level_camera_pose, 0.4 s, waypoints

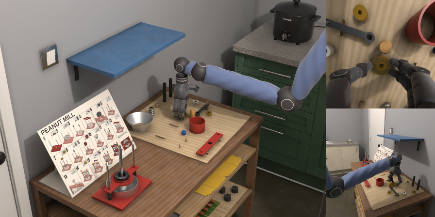R 79 1299 2165, 1 100 -1, -30 0 -95, 43, tips 0 -33 176, 15 33 178, -15 32 178. Base. Camera 2129, -1 51 86, 100 1 0
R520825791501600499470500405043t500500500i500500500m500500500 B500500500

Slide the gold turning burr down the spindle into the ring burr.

R518819788497600502470501405029t500514496i500488497m500490498
